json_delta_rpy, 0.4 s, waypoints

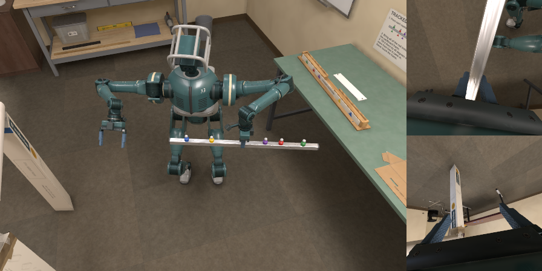R 424 -387 959, 71 -5 -70, 8 100 0, 110. L 382 289 962, 1 -1 -100, -100 0 -1, 25. Base. Camera 1344 189 2086, -67 -7 -74, -8 100 -3

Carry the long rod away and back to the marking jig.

{"right": {"position": {"x": -0.1, "y": 0.3, "z": 0.3}}, "left": {"position": {"x": 0.0, "y": 0.3, "z": 0.8}, "grip": 0.00}, "base": {"forward": 30.8, "left": 35.6, "turn_left": 7.2}}
